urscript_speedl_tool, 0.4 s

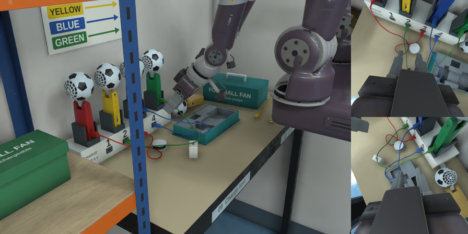R 63 373 1137, -56 75 -35, -56 -2 83, 32. L -19 380 936, -56 78 27, 43 0 90, 32. Base. Camera 553, -1 41 91, 100 2 0

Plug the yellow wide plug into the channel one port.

speedl(in_tool([-0.024, 0.024, -0.009, 0.44, -0.37, -0.66]), a=5) # right
rq_move(169) # right
speedl(in_tool([0.000, 0.000, -0.001, 0.00, 0.00, 0.00]), a=5) # left
rq_move(169) # left
set_base([0.000, 0.000, 0.000])
